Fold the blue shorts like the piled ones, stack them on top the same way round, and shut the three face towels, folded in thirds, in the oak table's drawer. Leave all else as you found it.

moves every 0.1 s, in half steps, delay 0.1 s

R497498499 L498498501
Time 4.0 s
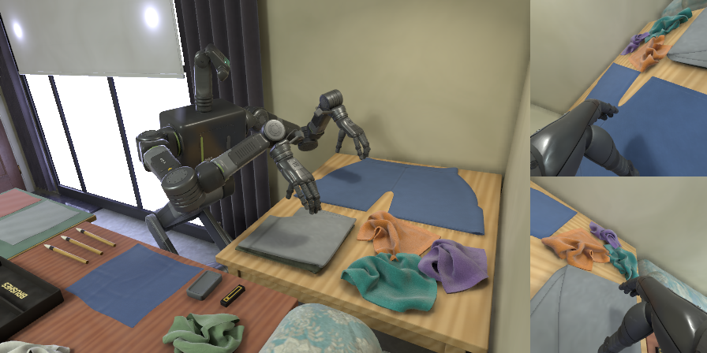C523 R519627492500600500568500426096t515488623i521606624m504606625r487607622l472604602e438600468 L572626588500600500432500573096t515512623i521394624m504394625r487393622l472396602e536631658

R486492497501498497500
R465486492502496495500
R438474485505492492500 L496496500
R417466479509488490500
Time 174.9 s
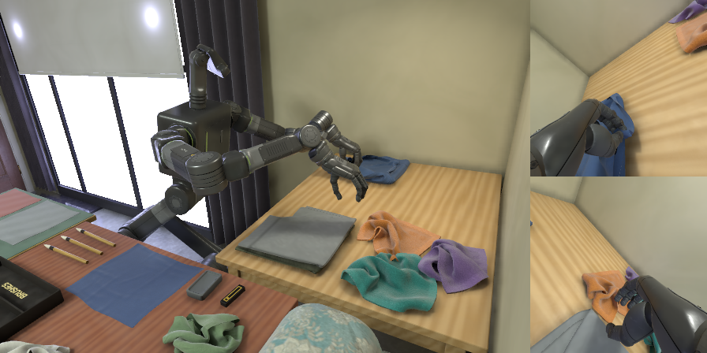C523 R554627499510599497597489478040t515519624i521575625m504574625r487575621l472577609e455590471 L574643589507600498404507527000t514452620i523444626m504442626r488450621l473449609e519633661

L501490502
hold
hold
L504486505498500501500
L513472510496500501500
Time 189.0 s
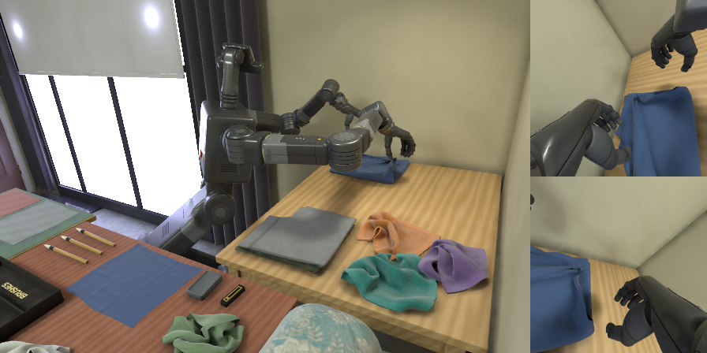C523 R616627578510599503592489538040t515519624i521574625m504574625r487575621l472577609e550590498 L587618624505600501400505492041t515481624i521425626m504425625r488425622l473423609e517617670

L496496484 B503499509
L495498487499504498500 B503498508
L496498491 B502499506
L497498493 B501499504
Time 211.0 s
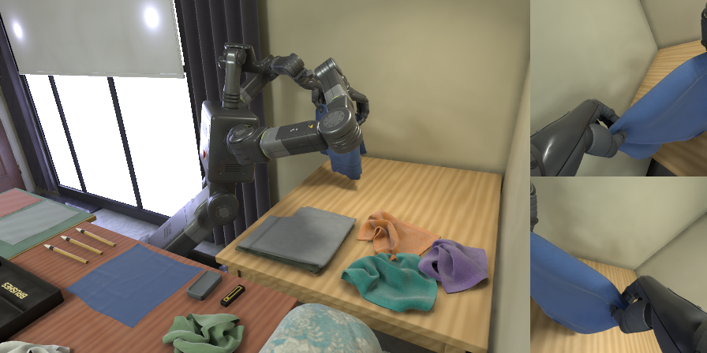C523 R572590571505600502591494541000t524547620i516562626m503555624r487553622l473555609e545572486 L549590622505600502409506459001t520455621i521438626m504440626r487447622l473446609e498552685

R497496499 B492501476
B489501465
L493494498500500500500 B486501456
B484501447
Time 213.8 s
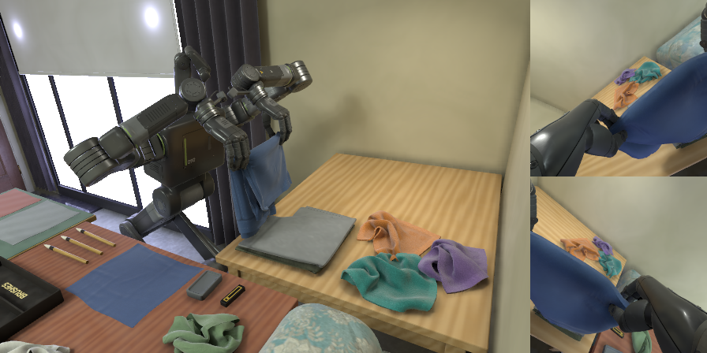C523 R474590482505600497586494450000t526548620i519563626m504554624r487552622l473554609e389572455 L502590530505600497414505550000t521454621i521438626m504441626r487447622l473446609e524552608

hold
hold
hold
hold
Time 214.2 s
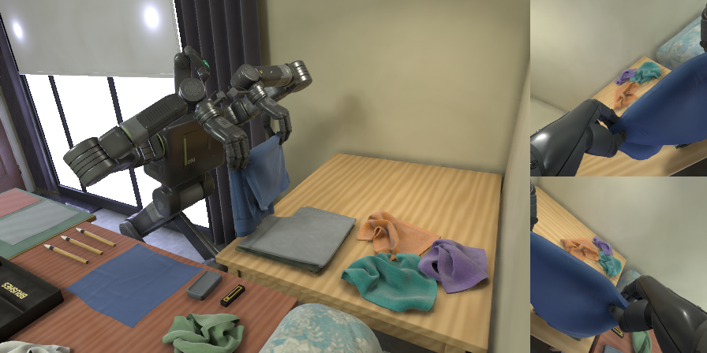C523 R474590482505600497586494450000t526548620i519563626m504554624r487552622l473554609e389572455 L502590530505600497414505550000t521454621i521438626m504441626r487447622l473446609e524552608

hold
hold
hold
hold
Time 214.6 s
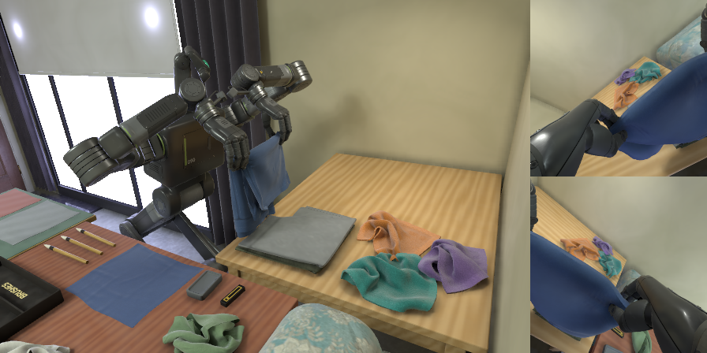C523 R474590482505600497586494450000t526548620i519563626m504554624r487552622l473554609e389572455 L502590530505600497414505550000t521454621i521438626m504441626r487447622l473446609e524552608

hold
hold
hold
hold
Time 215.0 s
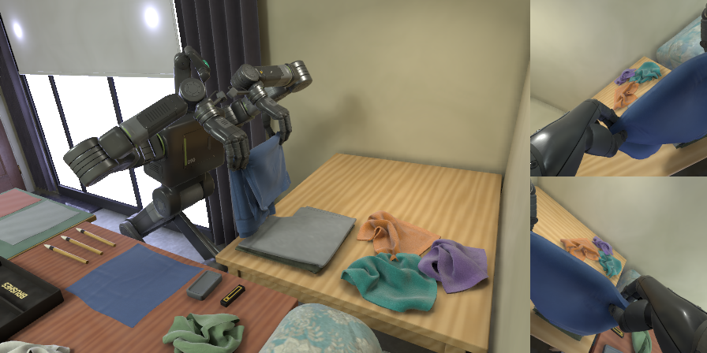C523 R474590482505600497586494450000t526548620i519563626m504554624r487552622l473554609e389572455 L502590530505600497414505550000t521454621i521438626m504441626r487447622l473446609e524552608

hold
hold
hold
hold
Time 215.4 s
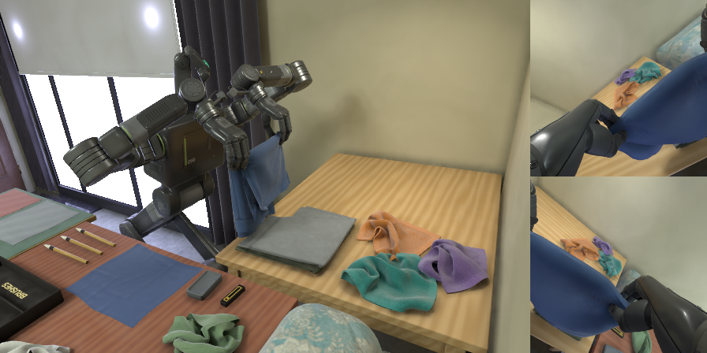C523 R474590482505600497586494450000t526548620i519563626m504554624r487552622l473554609e389572455 L502590530505600497414505550000t521454621i521438626m504441626r487447622l473446609e524552608

hold
hold
hold
hold
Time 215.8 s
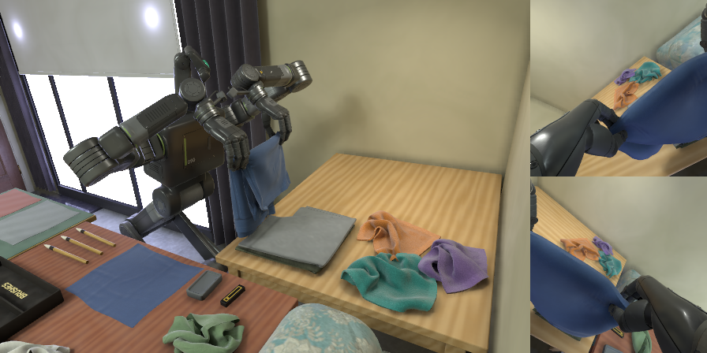C523 R474590482505600497586494450000t526548620i519563626m504554624r487552622l473554609e389572455 L502590530505600497414505550000t521454621i521438626m504441626r487447622l473446609e524552608

hold
hold
hold
hold
hold
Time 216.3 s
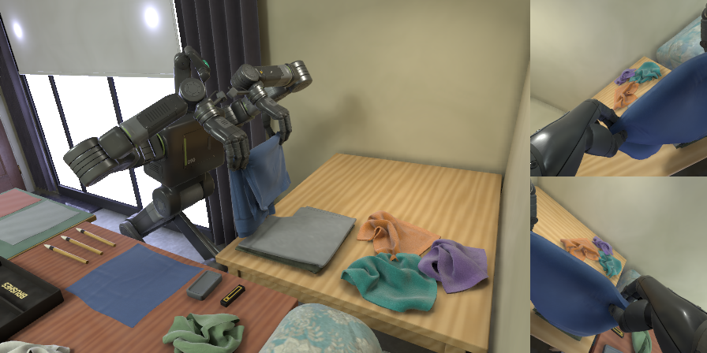C523 R474590482505600497586494450000t526548620i519563626m504554624r487552622l473554609e389572455 L502590530505600497414505550000t521454621i521438626m504441626r487447622l473446609e524552608

R497496503 L497498503
R488498509501500504500 L488498509501500504500
R477500518505500507500 L479500517505500507500e496490506
R465506526507500512500 L466506524507500512500e490478513
R460512529508502516500 L461512528508500514500e492482512
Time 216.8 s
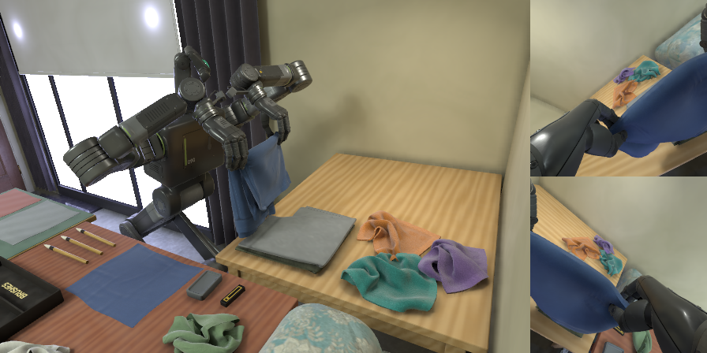C523 R472590484502600499587498450000t526548620i519563626m504554624r487552622l473554609e388571455 L500590532502600499414502550000t521454621i521438626m504441626r487447622l473446609e523550609

R463518527509502518500 L463520527509500518500e500498504
R472524522511502517500 L474526521509500518500
R482532515511500517500 L484532515509500518500
R491540510508500516500 L493538509510502515500
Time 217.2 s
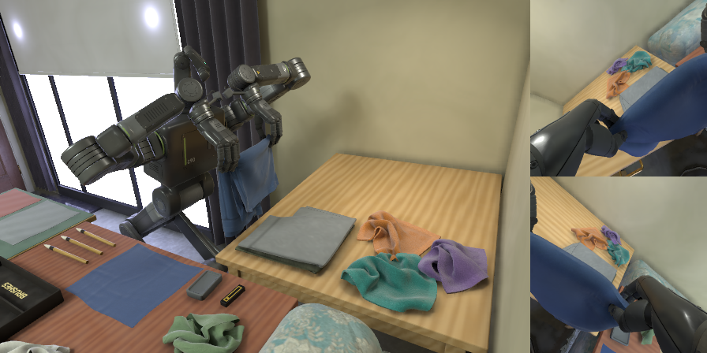C523 R465595489491599506586511449000t526548620i519563626m504553624r487552622l473554609e388572455 L493595536491599505414489550000t521454621i521438626m504441626r487447622l473446609e524551610

R497550508508500516500t496530481 L497550508510502515500
R498558507508500514500 L500558506508500514500
R501558504508500514500m501492496 L501558504507500512500i499529488
R506552500506500510500i501470487 L506554500506500510500
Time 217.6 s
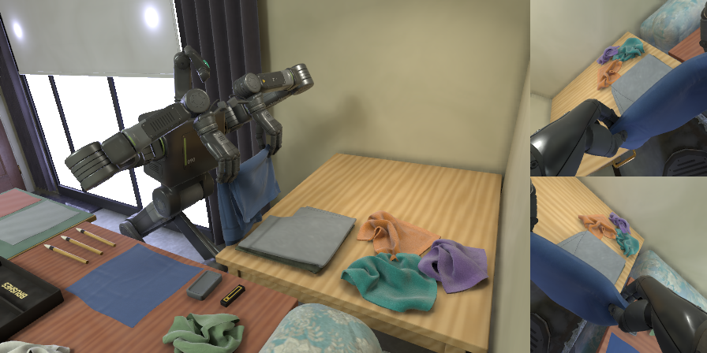C523 R464605490481598511584522451000t526548620i519563626m504553624r487552622l473554609e390576454 L492605538481598511416478549000t521454621i521438626m504441626r487447622l473446609e527558609

R518546491505500509500 L516548492505500509500m501513494r500501500
R530542484 L530542484503500507500
R543536477501500504500 L543536477502500506500i501529487l500501500e511526500
R547532473501500504500 L550534474t500467479m500512494
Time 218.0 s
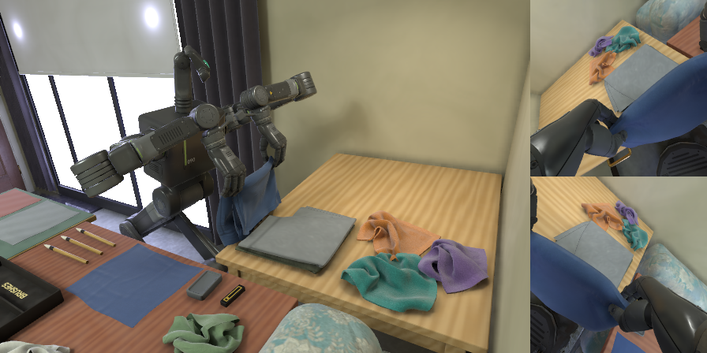C523 R467613488476596514583528452000t526548620i518563626m504553624r487552622l473554609e392579453 L495613536476596514417472549000t521455621i519437627m505443625r487448622l473446609e529563608

R549530472501500504500 L550530474501498504500
R547528473501500504500 L548528475
R546526476 L546526476501500502500
R544524476501502502500 L544524476e507530491
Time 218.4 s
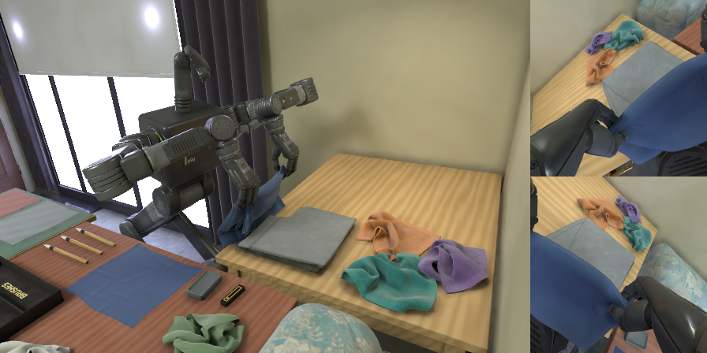C523 R476620483473595515582531452000t526548620i518563626m504553624r487552622l473554609e399582454 L504620531473595516418469548000t521455621i520438627m504443625r487448622l473447609e531568607

R544522476e530506505 L546524476501500502500
R546522474 L546520474
R547518473500500500500 L547520473501500502500
R547520473 L546520474
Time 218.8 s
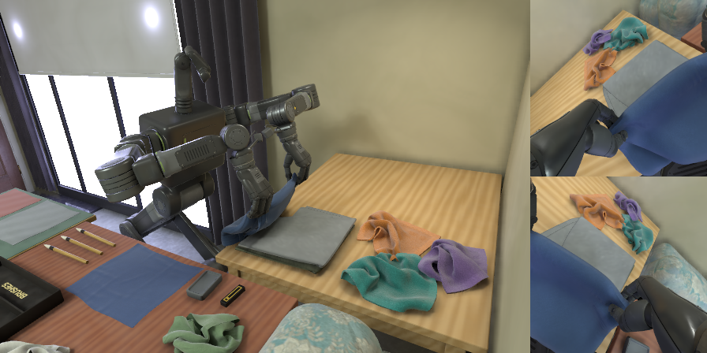C523 R485625477472595516581533452000t526548620i518563626m504553624r487552622l473554609e405584455 L513625525472595517419467548000t521455621i520438627m504443625r487448622l473447609e532573605

R547520473503500501500 L548520475501500502500
R547522473 L548520475
R548522475 L548522475
R548522475500500500500 L546522474501500502500
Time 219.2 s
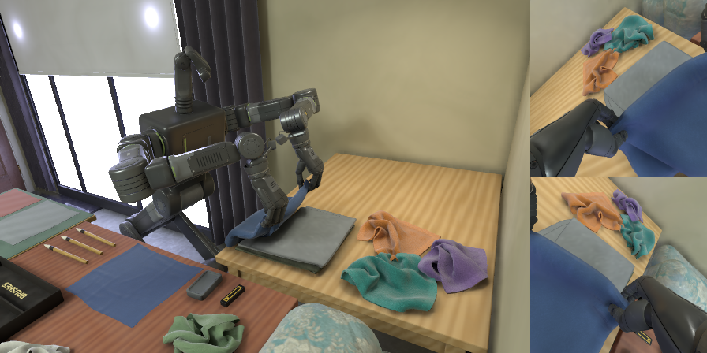C523 R494629472470594518581535453000t526548620i518563626m504553624r487552622l473554609e412586457 L523629520471594518419466548000t521455621i520438627m504443625r487448622l473447609e532577602

R546522474 L546522474
R546522474501500502500 L546524474
R546522474 L546524474500498500500
R546524476501500502500 L546524476501498502500e492514469
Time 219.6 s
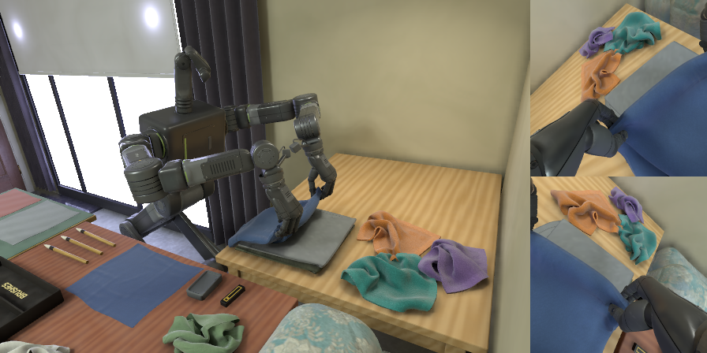C523 R505635466469593518581536453000t526548620i518563626m504553624r487552622l473554609e422589461 L533635514470593518420465548000t521455621i520438627m504443625r487448622l473447609e531582596

R544524474 L546524476e491514465
R546524474 L546524474501500502500e488516464
R546522474500502500500 L546524474
R544524476 L544522474
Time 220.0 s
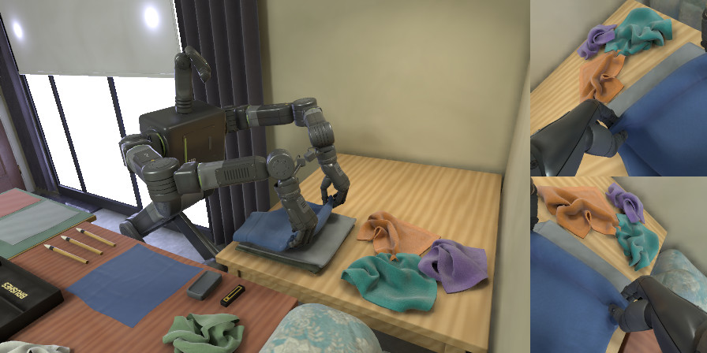C523 R514640461468593519580537453000t526548620i518563626m504553624r487552622l473554609e432591467 L542640509468593519420462547000t521455621i520438627m504443625r487448622l473447609e529584590

R538520481 L538520481
R528516485 L528514485
R516508492497500499500 L516506492
hold
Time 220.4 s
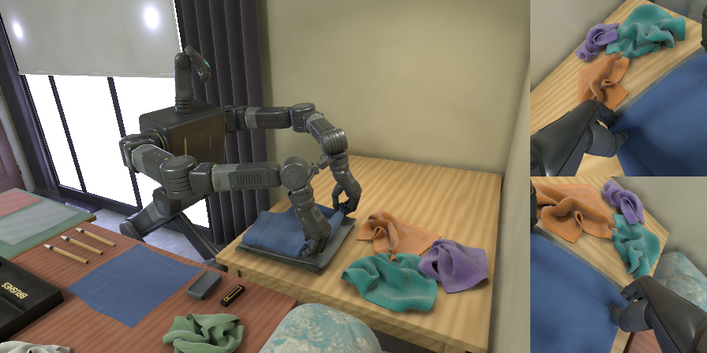C523 R520643457468593520580538453000t526548620i518563626m504553624r487552622l473554609e438592471 L548643505468593519420462547000t521455621i520438627m504442626r487448622l473447609e527587585

hold
hold
hold
R498502501
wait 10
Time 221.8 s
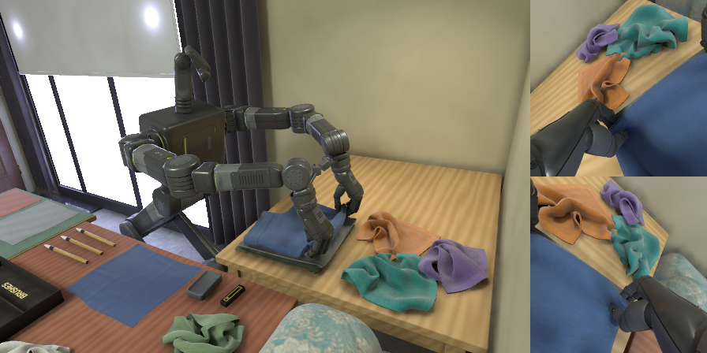C523 R521643457468593519580537453000t526548620i518564627m504553624r487552622l473554609e439592472 L549644504468593519420463547000t521455621i520438627m504442626r487448622l473447609e527587585

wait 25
R504502499 L504498499
R507500495 L509496496
R511498496 L513496495
R511498496r500499500 L511496496
R507500497 L507498497
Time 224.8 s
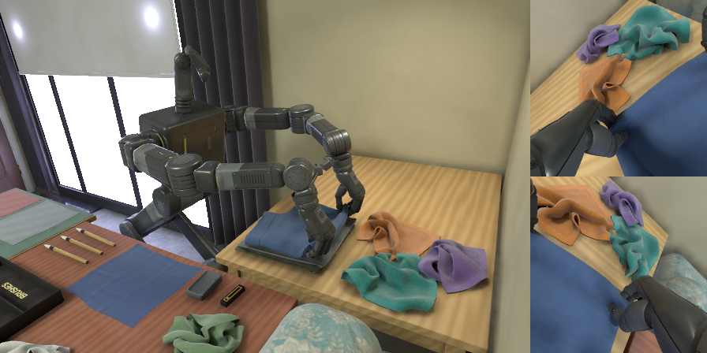C523 R522643456468593519580537453000t526548620i518564626m504553624r487552622l473554609e441592474 L550643504468593519420463547000t521455621i520438627m504442626r487448622l473447609e526587583

hold
hold
hold
R500500500499500498500t495527484i501472489m501493497r500501500l500501500 L502496499497500497500t500470482i500527488m500512494l500499500
R504500499496500495500t492512495i502481494m500498499r500504500l500503500 L504496499496500495500t497485493i500518494m500507497r500497500l499496500
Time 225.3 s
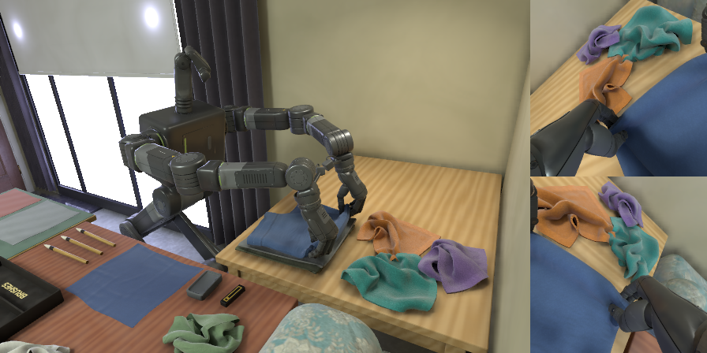C523 R523643455468593519580537453000t526548620i518564626m504553624r487551622l473554609e443592476 L551643503468593519420463547000t521455621i520438627m504442626r487448622l473447609e526588582

R506498498495500491500t490491503i502494498m500506501r500508500l499509500 L506496498495500491500t495506501i502504498m500498499r500492500l500494500
R504498499494500490500t488488504i500495499m500505501l500507500 L504496499496500491500t495510503i503503499m501499500l500493500
R502498499495500491500t487482503i500501499m500510501r500509500l501508500 L504496499495500491500t494517502i501497498m501493499r500491500l499490500
R501496497495502491500t491490501i500498499m500504501r500503500l500502500 L504496499495500491500t495511502i500500499m500497500r500496500l500495500
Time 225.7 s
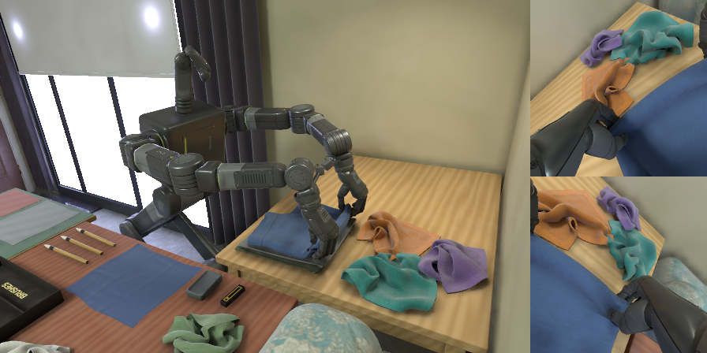C523 R525643455473595516582532452009t518536624i521561626m504559625r487559622l472561609e440592473 L553643502473595516418468548009t517463624i521439626m504440626r487441622l473440609e527587584

R504496499495500491500t494488500i500505499m500509500r500506500l500506500 L504496499495500491500t496513500i500494499m500493499r500493500l500493500
R504496499494500490500t496495499i500501499m500502500r500502500l500502500 L504496499495500491500t499503500i500497500m500498500r500496500l500497500
R504496499495500491500t498491499i500508499m500505500r500507500l500507500 L504496499495500491500t501505500i500492501m500493500r500492500l500492500
R504496499496500491500t500495499i500505499m500501500r500503500l500503500 L504498499495500491500t502500500i500497501m500497501r500496500l500496500
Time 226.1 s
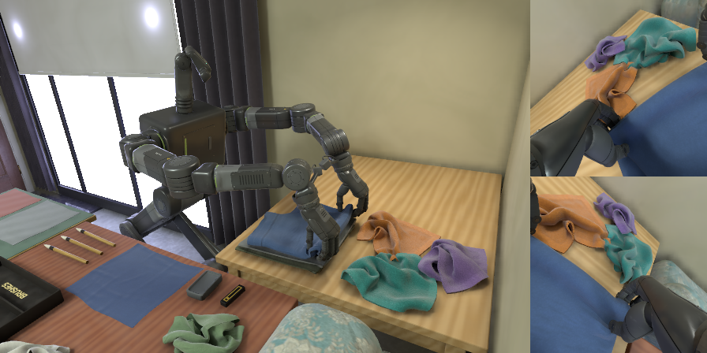C523 R526643454477597513583526451026t511525625i521564625m504567626r487564622l472566609e438592472 L554643502478597513417474549027t513476624i521434625m504434625r487434622l472432609e527587586

R504496499496500491500t501491499i500509500m500506500r500508500l500508500 L504496499495500491500t501505500i500493500m500493500r500493500l500492500
R504496499495500491500t502494499i500504500m500504499r500505500l500505500 L504496499496500491500t500501500i500499500m500498500r500498500l500498500
R504496499495500491500t503495500i500507501m500508499r500509500l500509500 L506496498496500491500t500506500i500494500m500494500r500494500l500494500
R504496499495500491500t503500501i500503501m500505500r500505500l500505500 L505496496495500491500t500502500i500498500m500498500r500498500l500499500
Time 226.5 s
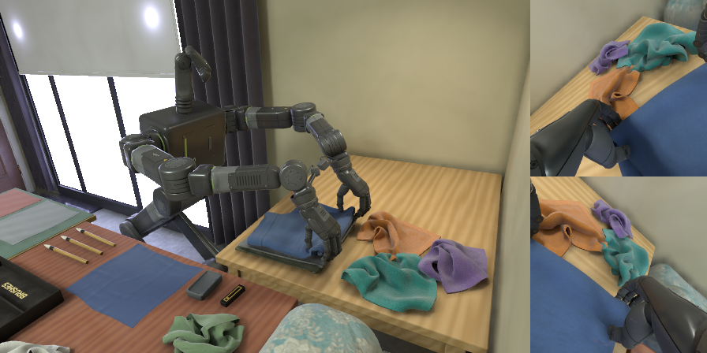C523 R528643453483598509585519450042t512516623i521573625m504572625r487572622l472574609e436593470 L556643501484598510415481550035t515478625i521428625m504428625r487427622l472425609e528586587

R503496497496500491500t502497501i500507500m500507500r500507500l500507500 L504496499495500491500t500507500i500493500m500493500r500494500l500494500e501494502
R504496499495500491500t501499501i500503500m500504500r500503500l500503500 L504496499495500491500t500502500i500499500m500499500r500499500l500499500
R504496499495500491500t500495500i500506500m500506500r500506500l500505500 L504496499495500491500t500506500i500494500m500494500r500494500l500494500
R504498499495500491500t500499500i500502500m500502500r500502500l500502500 L504496499495500491500t500502500i500498500m500499500r500498500l500498500
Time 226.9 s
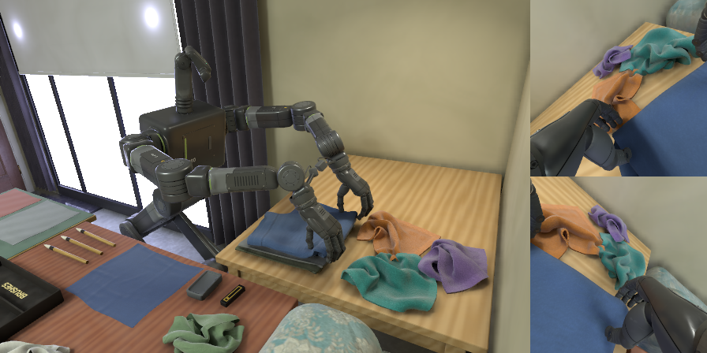C523 R529642452489599506586512450051t515514624i521579625m504579625r487579622l472581609e434593468 L557642500490599506415488551046t515483625i521423626m504423625r487423622l472421609e529585589

R503496497495500491500t500494500i500506500m500506500r500507500l501504500 L504498499495500491500t500507500i500493500m500493500r500493500l500494500
R504496499496500491500 L504496499495500491500t501507500i500493500m500493500r500493500l501496500
hold
Rl500502500 L500496500l500498500
